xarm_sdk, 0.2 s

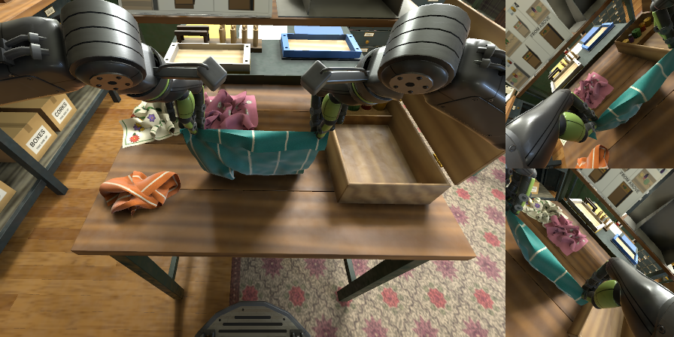R 435 -117 215, 1 0 -100, 97 24 1, 0, tips 15 39 125, 21 51 126, 5 51 126, -12 47 121, -28 49 110. L 437 121 217, 1 -1 -100, -98 20 -2, 0, tips 14 -41 123, 23 -52 126, 3 -51 126, -12 -47 122, -28 -49 109. Base. Head 0 52. Camera 99 14 521, 61 -1 -79, 0 -100 1
right.set_servo_cartesian([435.1, -117.4, 214.6, 179.6, -0.1, 103.7])
right.set_gripper_position(0)
right.move_thumb(15.4, 38.6, 125.3)
right.move_index(21.2, 51.5, 126.0)
right.move_middle(5.3, 51.0, 126.4)
right.move_ring(-12.2, 47.1, 121.2)
right.move_little(-28.0, 49.3, 109.6)
left.set_servo_cartesian([437.5, 121.0, 216.7, -179.1, -0.2, -101.6])
left.set_gripper_position(0)
left.move_thumb(14.2, -41.0, 123.3)
left.move_index(22.7, -52.0, 126.1)
left.move_middle(3.3, -50.8, 126.1)
left.move_ring(-12.3, -47.3, 121.9)
left.move_little(-27.9, -49.3, 109.5)
base.move(0.0, 0.0, 0.0)
head.move(0.0, 51.9)

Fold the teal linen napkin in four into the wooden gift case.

right.set_servo_cartesian([422.1, -119.9, 241.5, 179.6, 0.0, 101.7])
right.move_thumb(18.5, 73.0, 108.7)
right.move_index(19.0, 33.2, 117.2)
right.move_middle(5.0, 39.5, 120.3)
right.move_ring(-12.2, 47.0, 121.2)
right.move_little(-27.9, 49.3, 109.6)
left.set_servo_cartesian([427.5, 122.5, 244.2, -179.2, -0.2, -102.6])
left.move_thumb(18.4, -68.1, 110.2)
left.move_index(18.7, -33.0, 118.1)
left.move_middle(4.9, -41.2, 121.0)
left.move_ring(-12.3, -47.9, 121.8)
left.move_little(-27.5, -49.5, 109.4)
base.move(-0.1, 0.0, 0.0)
